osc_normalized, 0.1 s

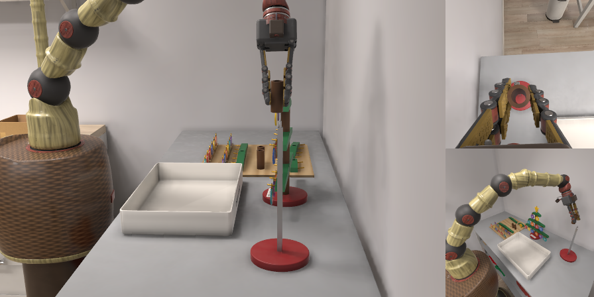R 670 -502 1226, -8 -49 -87, -98 17 -1, 27. Base. Camera 472 -1615 1410, 6 96 -26, 100 -7 -3

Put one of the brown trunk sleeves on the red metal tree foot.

[-0.005, -0.078, -0.005, 0.000, 0.000, 0.000, 0.68, 0.000, 0.000, 0.000]
